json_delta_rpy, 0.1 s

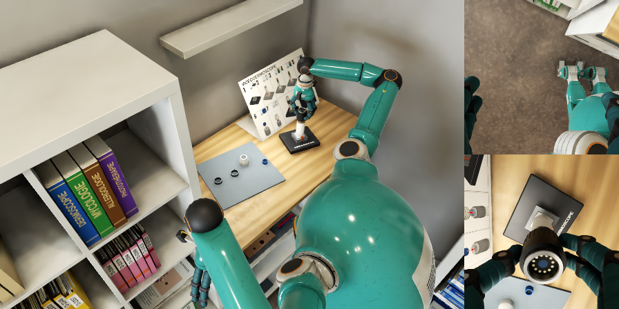R 358 -515 169, -1 0 -100, -98 18 1, 36, tips 0 -27 146, 12 26 147, -12 26 147. L 265 339 345, 1 -1 -100, 0 -100 1, 126, tips 0 75 145, 12 -74 147, -12 -74 147. Base. Camera 11 621 1120, 38 -59 -71, -87 -48 -6

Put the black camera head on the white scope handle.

{"right": {"position": {"x": 0.3, "y": 0.3, "z": -2.1}, "grip": 0.16}}
